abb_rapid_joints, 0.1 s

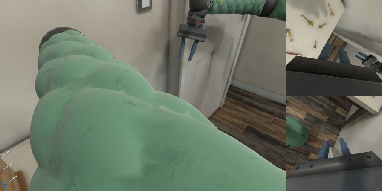R joints 91 9 -81 100 -81 75 -47, 624 288 130, -11 41 -91, 68 69 23, 34. L joints 38 111 -41 111 136 -61 29, 563 644 158, 35 -48 -80, 43 -68 59, 30. Torso joints 536. Camera 180 788 439, 67 -42 -61, -57 -82 -6
T_ROB_R: MoveAbsJ [91.3,9.5,-80.7,100.0,-81.3,74.7,-47.5], vmax, fine, tool0;
T_ROB_R: g_MoveTo 34.3;
T_ROB_L: MoveAbsJ [38.0,111.5,-40.8,110.6,135.8,-60.6,28.7], vmax, fine, tool0;
T_ROB_L: g_MoveTo 30.0;
Set_torso [535.5];

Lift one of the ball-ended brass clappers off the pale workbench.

T_ROB_R: MoveAbsJ [89.7,6.9,-80.9,97.7,-84.5,69.6,-40.0], vmax, fine, tool0;
T_ROB_L: MoveAbsJ [39.3,108.9,-43.7,107.9,139.5,-55.6,30.0], vmax, fine, tool0;
T_ROB_L: g_MoveTo 28.0;
